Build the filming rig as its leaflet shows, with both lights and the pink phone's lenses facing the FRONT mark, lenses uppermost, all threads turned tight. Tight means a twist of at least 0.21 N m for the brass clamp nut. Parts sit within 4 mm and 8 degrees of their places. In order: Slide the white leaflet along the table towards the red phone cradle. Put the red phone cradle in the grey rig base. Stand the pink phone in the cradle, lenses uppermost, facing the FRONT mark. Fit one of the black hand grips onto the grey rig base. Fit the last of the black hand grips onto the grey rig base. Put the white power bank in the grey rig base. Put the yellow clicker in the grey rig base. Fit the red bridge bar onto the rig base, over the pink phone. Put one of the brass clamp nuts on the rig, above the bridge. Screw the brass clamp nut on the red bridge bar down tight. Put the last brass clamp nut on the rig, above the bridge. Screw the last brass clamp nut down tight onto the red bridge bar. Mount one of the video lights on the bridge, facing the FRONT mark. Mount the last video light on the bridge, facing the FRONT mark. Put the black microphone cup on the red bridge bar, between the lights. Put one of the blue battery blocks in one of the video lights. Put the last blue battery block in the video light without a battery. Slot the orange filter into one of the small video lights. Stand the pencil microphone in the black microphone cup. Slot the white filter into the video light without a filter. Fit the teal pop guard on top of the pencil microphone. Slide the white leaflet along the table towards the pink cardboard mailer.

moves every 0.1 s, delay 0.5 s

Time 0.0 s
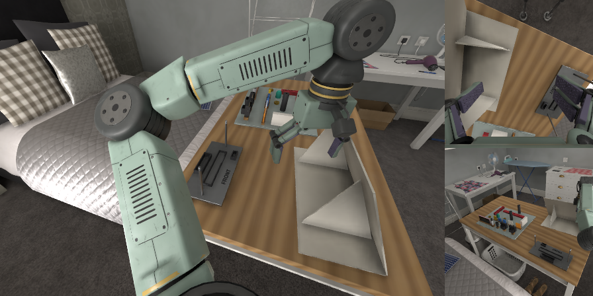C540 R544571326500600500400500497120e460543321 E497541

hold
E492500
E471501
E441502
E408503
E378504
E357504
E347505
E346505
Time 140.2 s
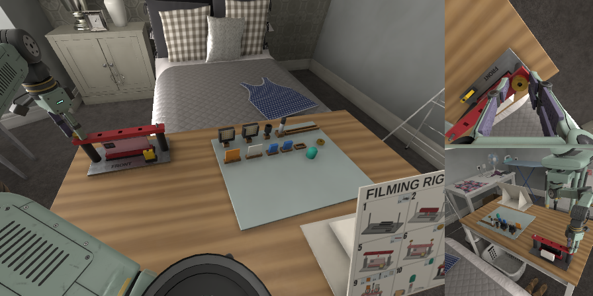C545 R384595363500600500409500542037e414549279 E488546

R501500499500531500500
R501500499499545500500
R501500499499552500500
R501500499500553500500
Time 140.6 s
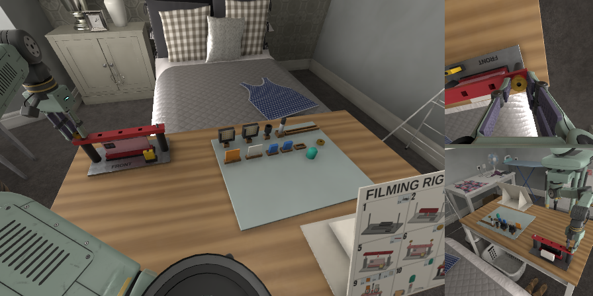C545 R383595364500600501400500505028e414548279 E488546

R501500498500555500500
R500500498500555500500
R500500498500554500500
R500500499500554500500
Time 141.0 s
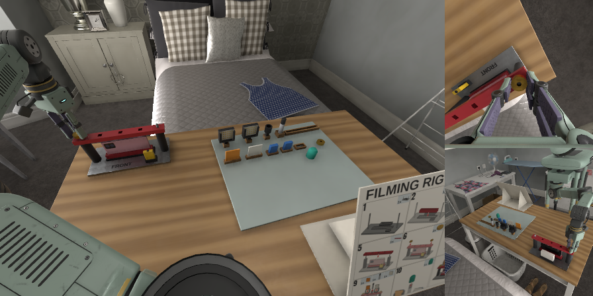C545 R383595364500600501410500544027e414549279 E488546

R500500499500555500500
R500500499499555500500
R500500499499554500500
R500500499500554500500
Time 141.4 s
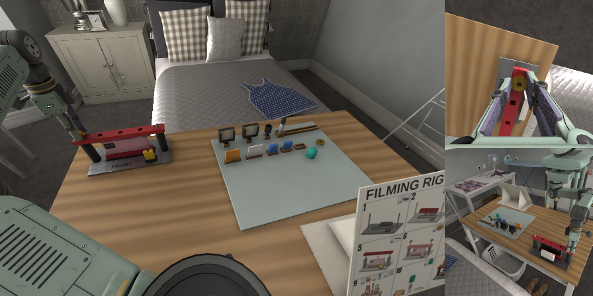C545 R384595363500600501457499590027e413551279 E488546

R499500499500552500500
R499500500500553500500
R500500500500553500500
R500500500500552500500
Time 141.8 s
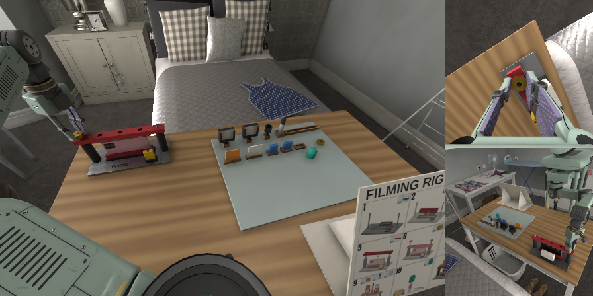C545 R383595363500600500542500591027e413552280 E488546

R500500500499553500500
R500500500500554500500
R500500500500553500500
R500500500500553500500
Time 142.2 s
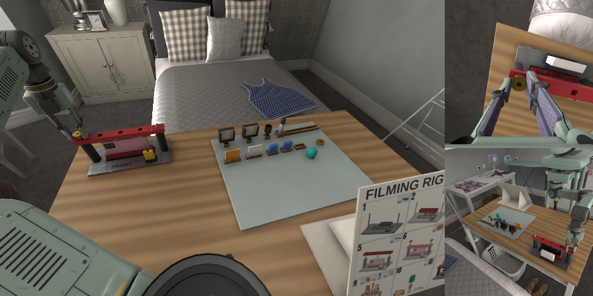C545 R383595363500600500594500535027e413554280 E488546

R500500501500553500500
R501500501500553500500
R501500501500553500500
R501500500500553500500
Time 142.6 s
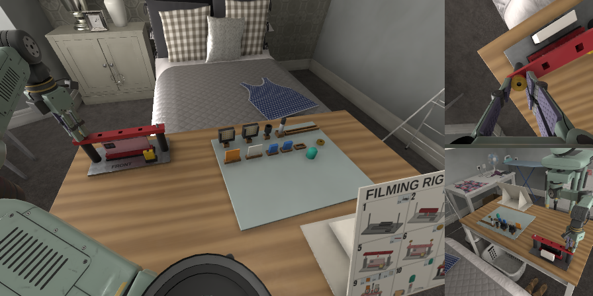C545 R383595363500600500591500459027e413555280 E488546

R501500500500553500500
R501500500500553500500
R501500500500553500500
R502500500500551500500
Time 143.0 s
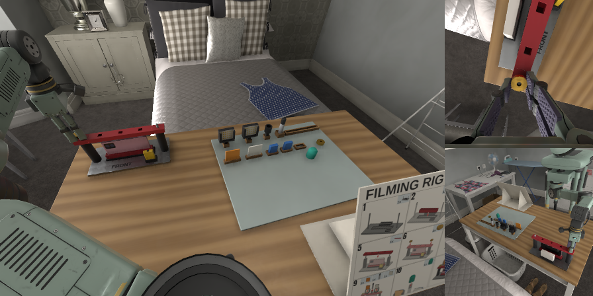C545 R383595364500600500537500407027e412556281 E488546

R502500500500542500500
R501500500500531500500
R501500499500518500500
hold
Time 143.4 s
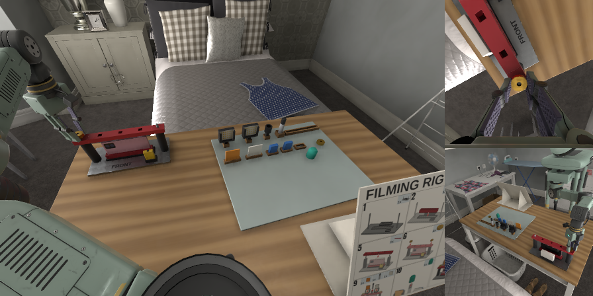C545 R383595364500600500462500408027e412557281 E488546

hold
R501500500500495500510
R501500500500488500500
R501500500500470500500
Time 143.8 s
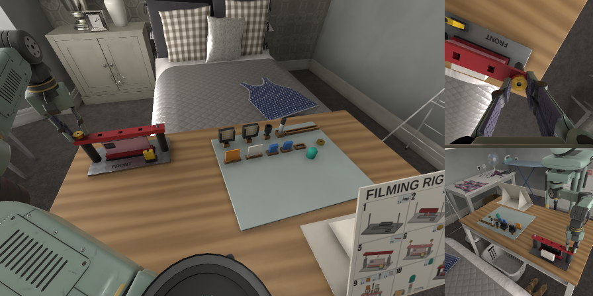C545 R383596364500600500415500447027e412557281 E488546

R500500499500453500500
R499500499500446500500
R499500500500443500500
R499500500500442500500
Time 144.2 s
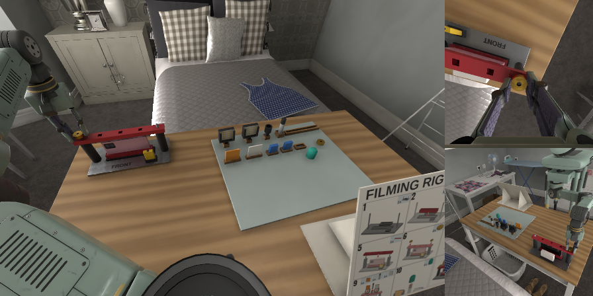C545 R383596364500600500413500450027e412557281 E488546

R499500500500444500500
R500499500500444500500
R500499500500444500500e501500500
R500500499500444500500
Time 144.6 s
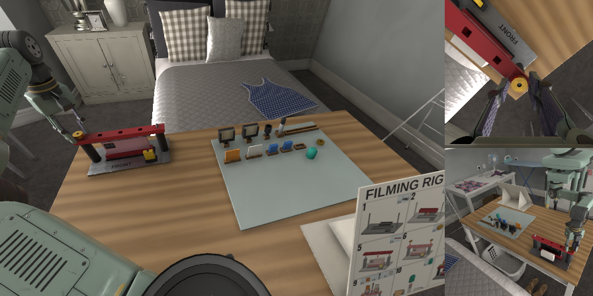C545 R383596364499600500455500411037e412556281 E488546

R500501499500443500500
R500500499500444500500
R500500499500443500500
R500500500500444500500
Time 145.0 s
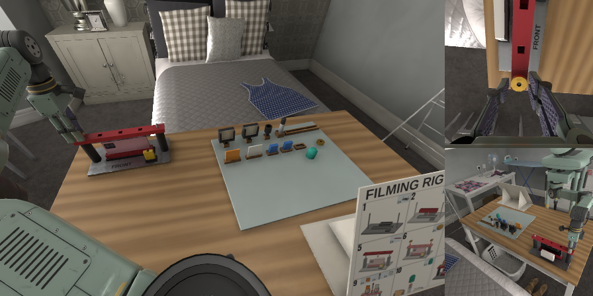C545 R383595364500600499536500407037e413555281 E488546

R500500500500445500500
R501500500500443500500
R500500499500444500500
R500500500500444500500
